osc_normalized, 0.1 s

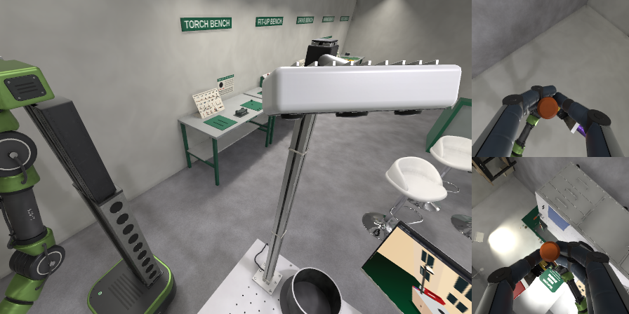R 606 -140 1052, 37 86 -35, -66 -2 -75, 14, tips 0 -17 145, 12 15 146, -12 14 145. L 606 146 1051, 38 -87 -33, 65 0 76, 4, tips 0 12 143, 12 0 143, -12 -19 144. Base. Camera 100 955 1866, -68 -43 -59, -54 84 1

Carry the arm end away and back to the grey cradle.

[0.000, 0.000, 0.000, 0.000, 0.000, 0.000, 1.00, 0.000, 0.000, 0.000, 0.000, 0.000, 0.000, 0.000, 0.000, 0.000, 0.000, 0.000, 0.000, 0.000, 0.000, 0.000, 1.00, 0.000, 0.000, 0.000, 0.000, 0.000, 0.000, 0.000, 0.000, 0.000, -0.161, 0.027, -0.019]
